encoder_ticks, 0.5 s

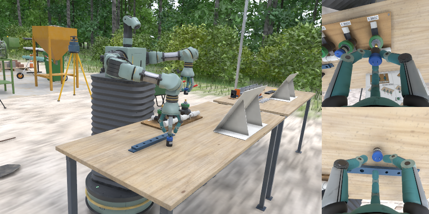R joints 89 58 -100 76 -116 94 -60, 533 -455 73, 0 0 -100, -65 -76 0, 43, tips 0 -29 147, 26 14 146, -25 15 146. L joints 98 26 -89 109 -118 112 142, 445 73 195, -1 0 -100, -9 100 0, 24, tips 0 19 145, 17 -9 145, -18 -11 146. Torso joints 347. Base. Camera 922 -1572 484, -36 90 -24, 92 38 6
3065,2709,905,2916,728,3123,1369,43,0,-29,147,26,14,146,-25,15,146,3165,2339,1035,3286,705,3321,3663,24,0,19,145,17,-9,145,-18,-11,146,347,0,0,2048

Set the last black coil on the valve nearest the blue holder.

3030,2693,908,2875,735,3089,1354,43,0,-29,146,26,13,146,-25,15,146,3115,2362,1030,3329,654,3271,3706,9,-1,2,136,-1,2,134,4,5,131,347,0,0,2048
